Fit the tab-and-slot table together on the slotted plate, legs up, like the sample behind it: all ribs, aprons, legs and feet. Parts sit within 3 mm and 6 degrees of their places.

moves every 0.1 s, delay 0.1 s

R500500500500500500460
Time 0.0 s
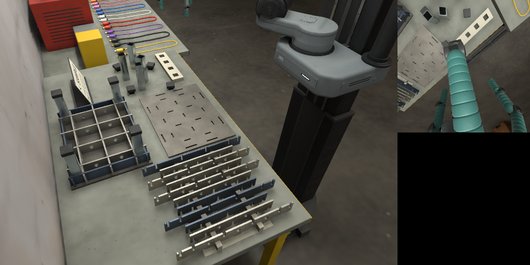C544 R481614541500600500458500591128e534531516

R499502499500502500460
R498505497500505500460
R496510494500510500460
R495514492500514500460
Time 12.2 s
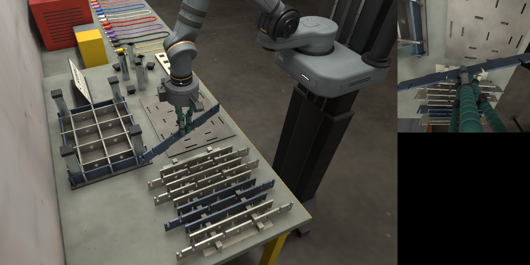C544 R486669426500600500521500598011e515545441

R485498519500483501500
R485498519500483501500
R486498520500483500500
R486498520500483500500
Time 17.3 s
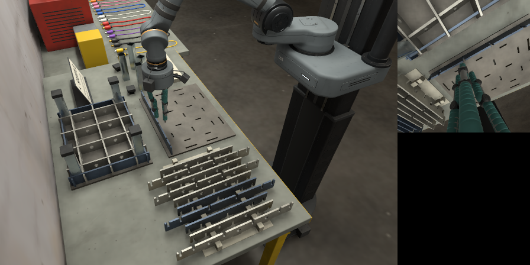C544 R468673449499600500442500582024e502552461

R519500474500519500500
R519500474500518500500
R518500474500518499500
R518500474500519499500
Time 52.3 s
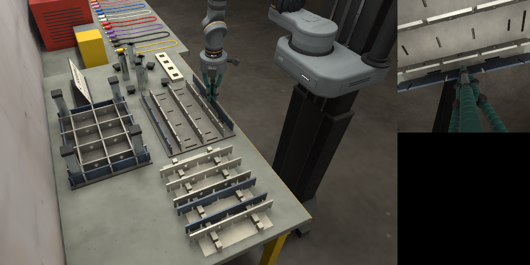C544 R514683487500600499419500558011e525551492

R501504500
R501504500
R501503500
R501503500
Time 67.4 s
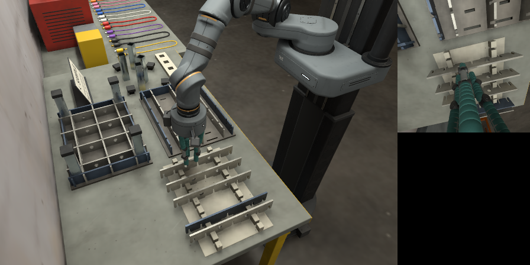C544 R492680404500600500558500581024e519567439

R499516500
R499511500499500501476
R500506500
R501502500500500500500
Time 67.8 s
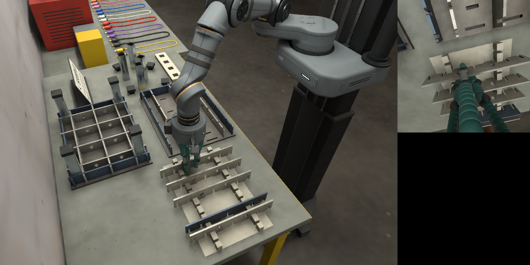C544 R492688404499600500558500581024e518572437

hold
hold
hold
hold
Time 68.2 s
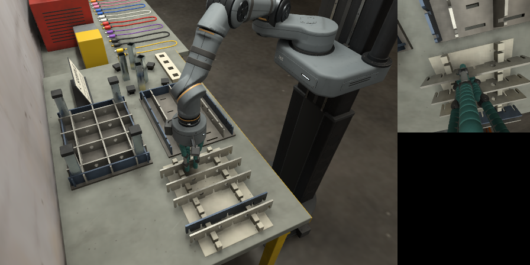C544 R492688404499600500558500581015e518572437

hold
hold
R500489500
R500478500
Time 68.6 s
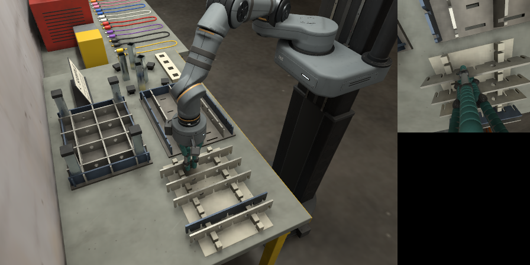C544 R492688404499600500558500581011e518572437

R500469500
R500466503
R496467513
R493473527
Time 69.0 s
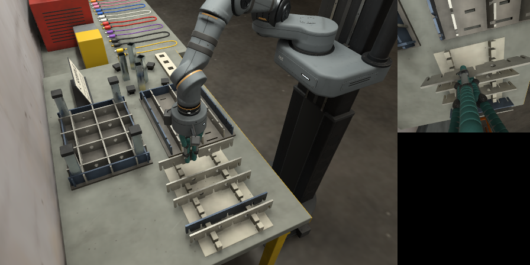C544 R492676404499600499558501582011e520564440

R489483541
R486492550
R486497552
R486499552
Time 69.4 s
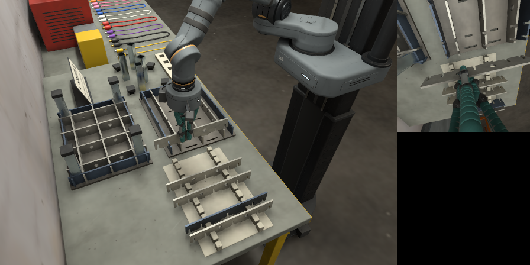C544 R487669421499600499558501581011e519556453

R486499552e494498535
R486499553
R485498552
R485498552
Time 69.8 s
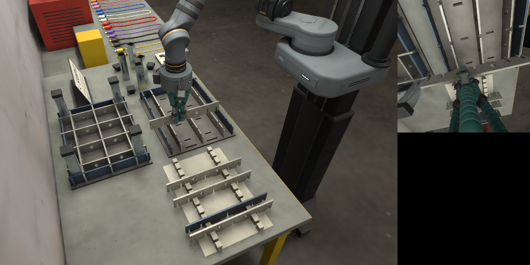C544 R481669444499600499558501582011e517554469

R486499552
R486499552
R485499553
R485499552
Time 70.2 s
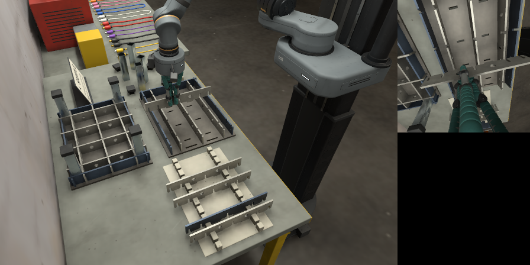C544 R475668467499600499558501582011e514553484

R486500552
R486502551
R487507546
R489513538
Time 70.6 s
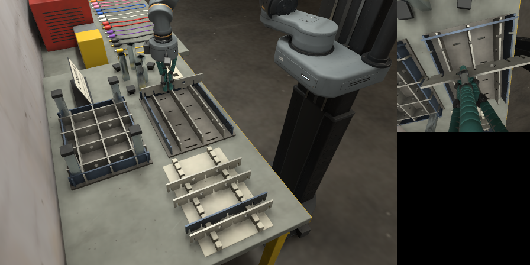C544 R468669491500600499558501581011e511554498

R494515522e493515513
R498514507e497514505
R500507500e499507500
R501501499e499501499
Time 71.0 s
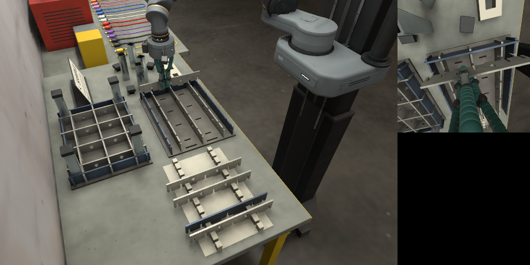C544 R465676502500600500558500581011e508561505

hold
R500499500
hold
R501501500
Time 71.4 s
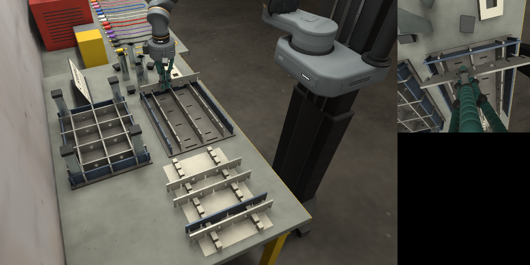C544 R465676501499600500558501581011e508561505

R501505500501500499500
R500507500
R499508500
R501510500
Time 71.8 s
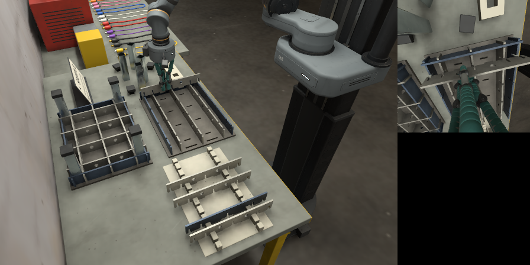C544 R465679501500600500558500581011e506563504

R501510500
R501510500
R500510500
R500509500
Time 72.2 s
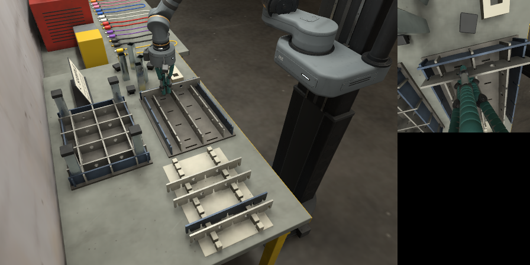C544 R465684501500600500558500581011e505566504

R500508500
R500507500
R500506500
hold
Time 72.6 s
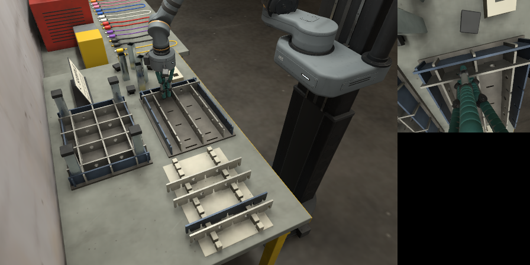C544 R465688501500600500558500581011e503569504

hold
R501501500500500500510
R501501500500500500508
hold
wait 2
